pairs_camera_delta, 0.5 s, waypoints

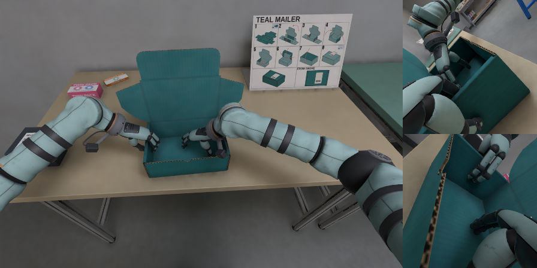R -13 55 632, -2 65 76, -91 -33 25, 81, tips 15 -8 103, 18 89 104, 5 88 106. L -166 49 597, 13 64 76, -98 18 2, 8, tips 12 -31 103, 17 -51 105, 4 -52 104. Base. Head 0 42. Camera 526, 0 -66 -75

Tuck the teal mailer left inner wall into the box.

R: position x=+2 y=+7 z=+4 rotation rx=-1.0 ry=+1.0 rz=-1.2 grip=-12 thumb thumb_x=-2 thumb_y=+1 thumb_z=+0 index index_x=+0 index_y=+0 index_z=+0 middle middle_x=+0 middle_y=-11 middle_z=+2 | L: position x=-19 y=-30 z=-40 rotation rx=+0.9 ry=+6.0 rz=-4.7 grip=+20 thumb thumb_x=+0 thumb_y=+12 thumb_z=+2 index index_x=+0 index_y=-9 index_z=+0 middle middle_x=+0 middle_y=-9 middle_z=+0 | base forward=+0 left=+0 turn_left=+0.0
